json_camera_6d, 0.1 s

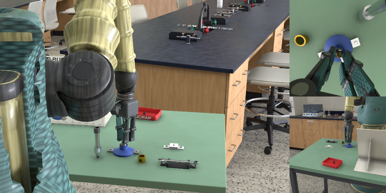R -70 147 1593, -1 95 32, -66 -25 71, 19. Camera 1575, 0 -95 -32
{"arm": {"position": [-0.070, 0.147, 1.593], "rotation": [-0.748, 0.208, -0.630, -0.663, -0.245, 0.707], "gripper": 0.019}}

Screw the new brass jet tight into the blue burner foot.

{"arm": {"position": [-0.071, 0.146, 1.594], "rotation": [-0.606, 0.250, -0.755, -0.796, -0.199, 0.572], "gripper": 0.007}}
